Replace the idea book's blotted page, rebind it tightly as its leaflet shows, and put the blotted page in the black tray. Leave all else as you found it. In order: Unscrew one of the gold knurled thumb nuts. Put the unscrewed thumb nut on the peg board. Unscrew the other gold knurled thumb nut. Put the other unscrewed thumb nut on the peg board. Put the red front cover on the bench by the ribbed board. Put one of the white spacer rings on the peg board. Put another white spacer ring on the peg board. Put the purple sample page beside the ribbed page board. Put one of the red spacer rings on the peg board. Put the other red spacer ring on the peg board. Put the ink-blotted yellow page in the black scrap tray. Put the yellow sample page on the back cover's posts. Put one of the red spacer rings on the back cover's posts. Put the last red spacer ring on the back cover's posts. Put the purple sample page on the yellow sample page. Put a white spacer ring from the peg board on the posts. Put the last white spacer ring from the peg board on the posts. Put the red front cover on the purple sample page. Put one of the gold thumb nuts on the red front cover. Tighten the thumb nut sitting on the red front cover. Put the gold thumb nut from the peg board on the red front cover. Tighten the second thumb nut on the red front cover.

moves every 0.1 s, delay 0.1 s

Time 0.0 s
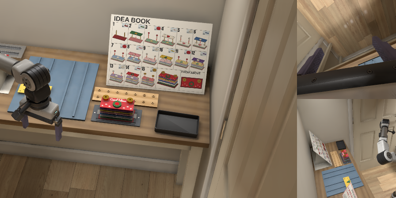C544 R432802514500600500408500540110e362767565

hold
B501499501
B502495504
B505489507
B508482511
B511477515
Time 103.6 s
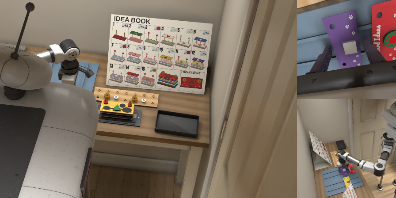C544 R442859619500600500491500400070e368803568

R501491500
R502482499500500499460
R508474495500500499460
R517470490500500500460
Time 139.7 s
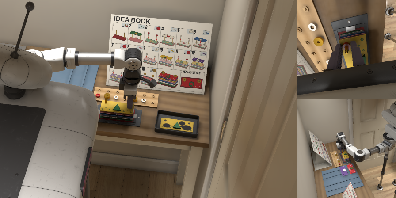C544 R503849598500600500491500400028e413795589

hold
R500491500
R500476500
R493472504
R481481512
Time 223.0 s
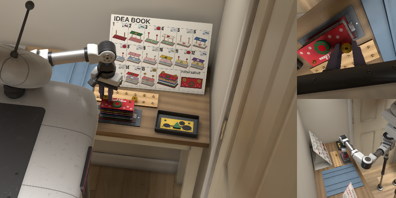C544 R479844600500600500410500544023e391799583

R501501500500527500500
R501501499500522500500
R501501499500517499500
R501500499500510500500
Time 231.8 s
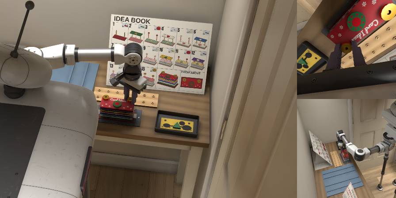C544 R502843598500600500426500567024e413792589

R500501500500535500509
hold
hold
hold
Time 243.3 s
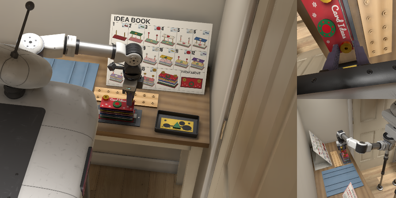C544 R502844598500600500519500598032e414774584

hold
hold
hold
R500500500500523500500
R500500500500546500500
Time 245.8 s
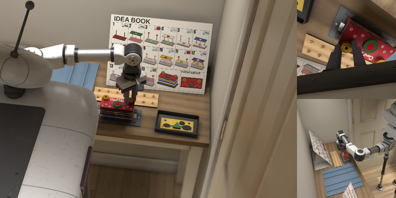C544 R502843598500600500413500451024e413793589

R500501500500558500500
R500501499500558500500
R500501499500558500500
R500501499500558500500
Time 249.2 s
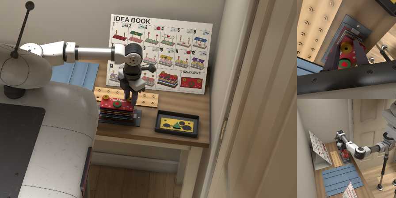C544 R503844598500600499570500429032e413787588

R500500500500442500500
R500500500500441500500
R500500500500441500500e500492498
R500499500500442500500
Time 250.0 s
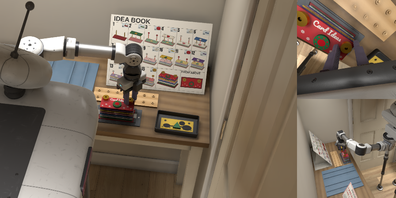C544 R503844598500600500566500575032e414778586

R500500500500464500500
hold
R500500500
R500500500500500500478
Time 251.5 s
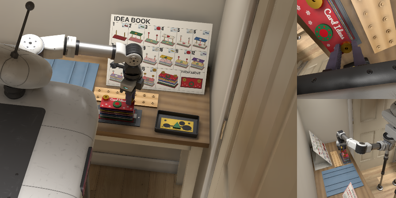C544 R502844598500600500548500588024e414776585

R500500500500558500500
R500500500500558500500
R500500500500558500500
R500500500500558500500
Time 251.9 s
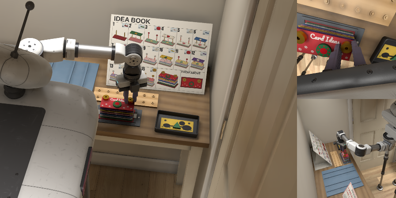C544 R502844598500600500597500525024e413781586

R500500500500559500500
R500500500500559500500e500514503
R500500500500558500500
R500500500500558500500
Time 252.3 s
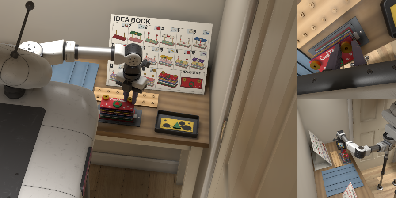C544 R502844598500600500584500446024e413786587

R500500500500558500500
R500500499500558500500
R500500499500559500500
R500500500500559500500
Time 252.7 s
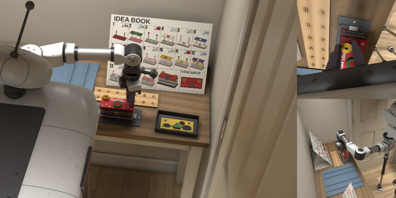C544 R502844598500600500518500402024e413789588

R501501500499558500500
R501501500499558500500
R500501500500558500500
R500501499500559500500
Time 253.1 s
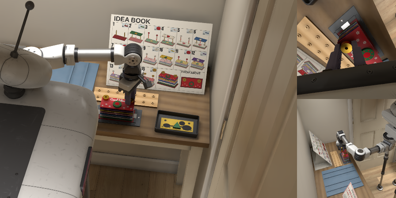C544 R502844598500600500440500420024e413792589

R500501499500559500500
R500501500500558500500e501509501
R500501500500558500500
R500501500500558500500
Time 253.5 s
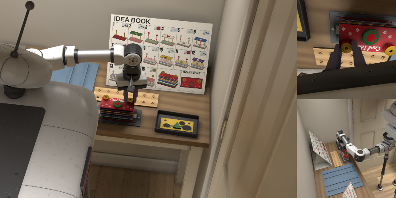C544 R502844598500600500401500490024e413795589

R500501499500559500500
R500501499500558500500
R500501499500558500500
R500501500500555500510
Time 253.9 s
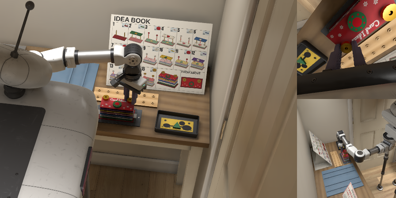C544 R503844598500600500425500566024e413797589

R500501500500536500508
R500501500500515500500
hold
hold
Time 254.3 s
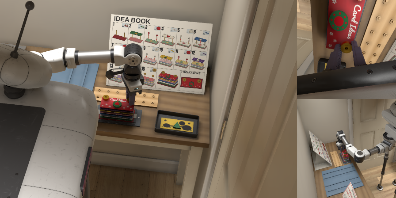C544 R503844598500600500468500595026e414797589

hold
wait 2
R500499500500477500500
R500499500500454500500e500499500
R500500500500442500500
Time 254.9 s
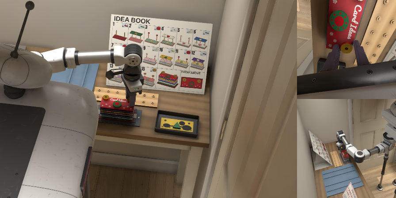C544 R503844598500600500459500591032e414797589

R500501500500442500500
R500500500500442500500
R500499500500442500500
R500500500500441500500
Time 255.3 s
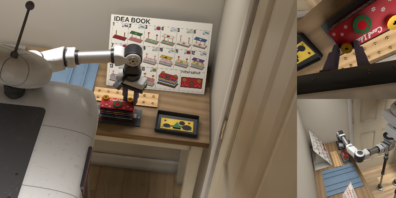C544 R503844598500600500405500532032e413796589

R500500500500441500500e500499500
R500500500500442500500
R500500500500442500500
R500500500500442500500
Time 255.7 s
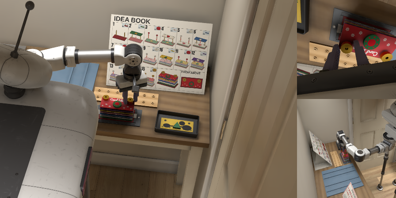C544 R503844598500600500412500452032e413794589

R499500500500442500500
R500500500500442500500
R500500500500441500500
R500500500500441500500
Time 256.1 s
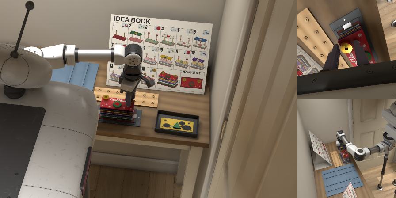C544 R502844598500600500475500403032e413791588

R500500500500442500500
R500499500501442500500
R500500500500442500500
R500500500500442500500e499495499
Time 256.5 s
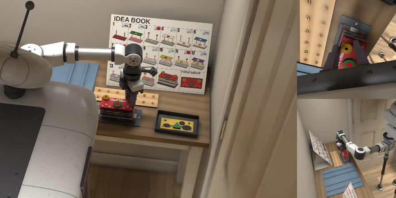C544 R502844598500600500554500416032e413788588

R500500501500442500500
R500500500500442500500
R500500500500441500500
R500499500501442500500
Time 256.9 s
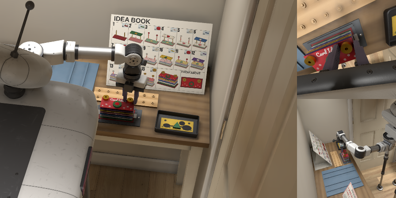C544 R502844598500600500598500482032e413785587

R500499500501442500500
R500500500500442500500
R500500500499441500500
R501500500500442500500e501490497
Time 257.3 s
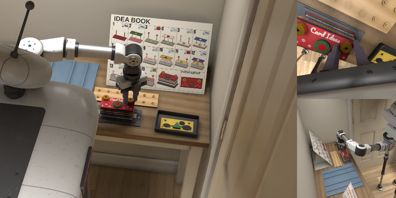C544 R502844598500600500580500560032e413779586

R500500500500446500500
R500500500500465500500
R500499500500485500500
hold
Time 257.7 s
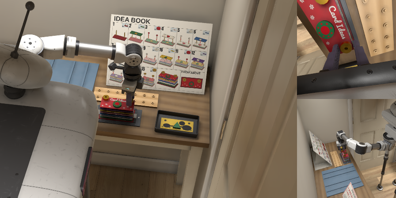C544 R502844598500600500522500598032e414775585

R500500500500500500476
hold
hold
hold
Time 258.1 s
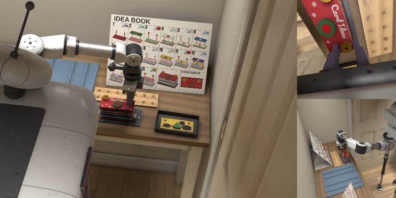C544 R502844598500600500519500598030e414775585

hold
hold
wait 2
R500500500500522500500
R500500500500543500500
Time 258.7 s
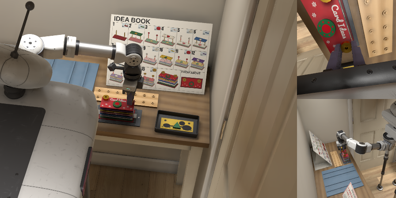C544 R502844598500600500519500598022e414775585

R500501500500554500500
R500501500500554500500
R500501500500554500500
R500501500500554500500
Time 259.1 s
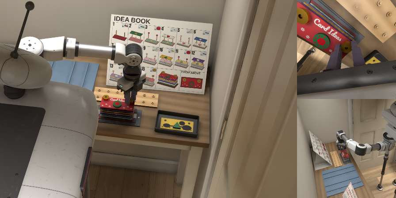C544 R502844598500600500576500565022e413779586

R500501500500555500500
R500501500500555500500e499513503
R500501500500555500500
R500501500500554500500
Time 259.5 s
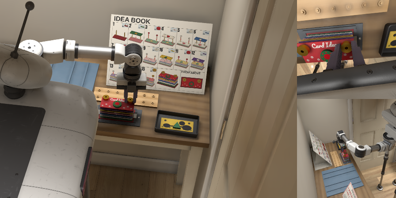C544 R502844598500600500600500494022e413784587

R500501500500554500500
R500501500500555500500
R501501500500555500500
R501501500500555500500
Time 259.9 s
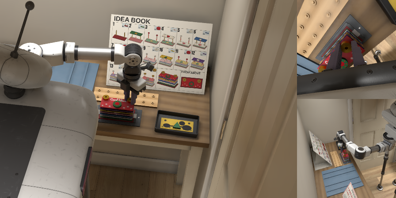C544 R502844598500600500567500426022e413787588

R501501500500554500500
R501501500500554500500
R501501500500555500500e502512502
R501501499500555500500
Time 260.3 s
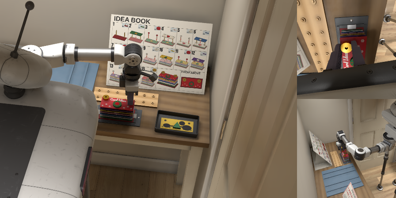C544 R502844598500600500497500400022e413790588

R501501499500555500500
R501501499500555500500
R501501499499555500500
R500501499499554500500
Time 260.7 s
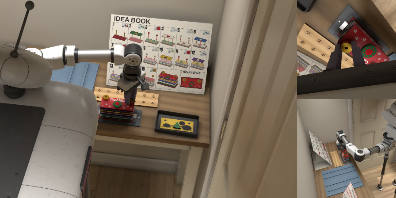C544 R502844598500600501428500431022e413793589

R500501499500554500500
R500501499500554500500
R500501499499551500500
R500501499499547500500
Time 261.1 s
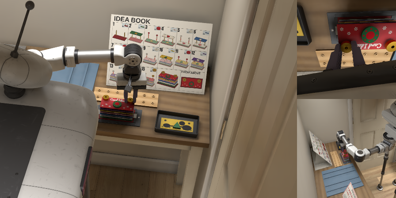C544 R502844598500600501400500500022e413795589

R500501499500541500500
R500501499500536500500
R500501499500531500500
R500501499500527500500
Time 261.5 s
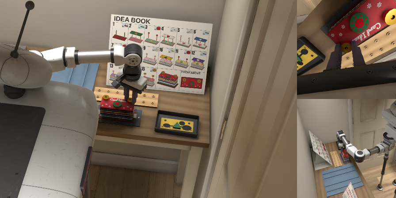C544 R503844598500600500417500555022e413796589

R500501499500523500500
R500501500499518500500
R500501500499511500500
hold
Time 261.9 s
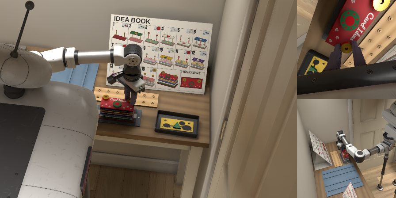C544 R502844598500600500438500579024e413797589

hold
R500501500500500500510
hold
hold
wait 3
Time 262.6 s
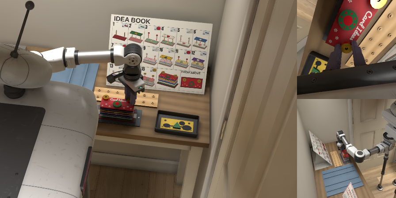C544 R502844598500600500441500581024e413797589

hold
hold
R500499500
R500493500
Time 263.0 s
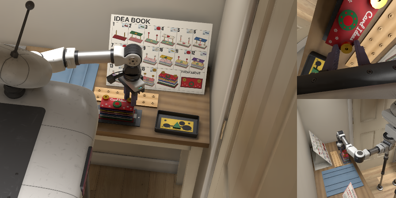C544 R502844598500600500441501581034e413797589

R500485499500500500540
R500472497500500500540
R500461494500500500532e501469496
R499454490e500462494
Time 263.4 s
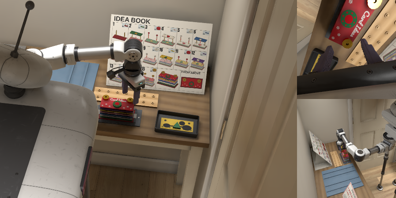C544 R502836597500600500441501581069e414794589

R498454486
R498463484
R499474487
R499487492
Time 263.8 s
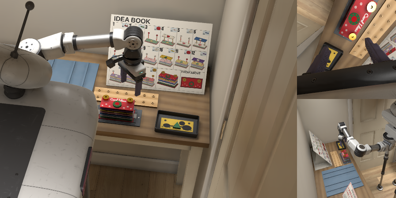C544 R502820592500600500441500581080e414781587

hold
hold
hold
hold
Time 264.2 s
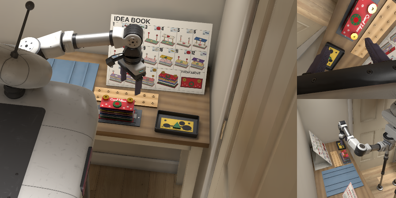C544 R502817590500600500441500581080e414779586

hold
hold
hold
hold
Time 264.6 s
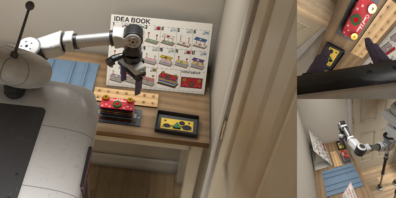C544 R502818590500600500441500581080e414780586

hold
hold
hold
hold
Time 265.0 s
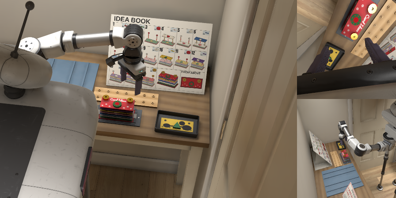C544 R502818590500600500441500581080e414780586

done
